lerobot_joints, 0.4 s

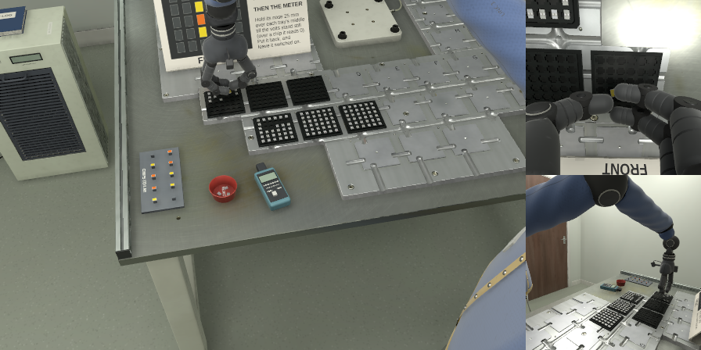R joints 117 21 -124 74 -74 30 96, 932 -188 59, 0 0 -100, 73 69 0, 0, tips 0 -12 159, 15 10 161, -15 7 160. Torso joints 509. Base. Camera 195 644 1046, 39 -50 -77, -82 -58 -3
{"j1.pos": 117.0, "j2.pos": 21.5, "j3.pos": -123.5, "j4.pos": 74.4, "j5.pos": -74.4, "j6.pos": 29.7, "j7.pos": 96.4, "grip.pos": 0, "thumb_x.pos": 0.0, "thumb_y.pos": -11.6, "thumb_z.pos": 158.7, "index_x.pos": 15.2, "index_y.pos": 10.1, "index_z.pos": 161.0, "middle_x.pos": -15.2, "middle_y.pos": 6.9, "middle_z.pos": 159.7, "t1.pos": 508.7, "forward.pos": 0.0, "left.pos": 0.0, "turn_left.pos": 0.0}

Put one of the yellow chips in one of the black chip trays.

{"j1.pos": 118.7, "j2.pos": 24.6, "j3.pos": -126.7, "j4.pos": 76.7, "j5.pos": -73.1, "j6.pos": 30.3, "j7.pos": 107.0, "grip.pos": 0, "thumb_x.pos": 0.0, "thumb_y.pos": -9.9, "thumb_z.pos": 157.8, "index_x.pos": 15.2, "index_y.pos": 7.7, "index_z.pos": 159.5, "middle_x.pos": -15.2, "middle_y.pos": 6.8, "middle_z.pos": 159.8, "t1.pos": 508.0, "forward.pos": 0.0, "left.pos": 0.0, "turn_left.pos": 0.0}
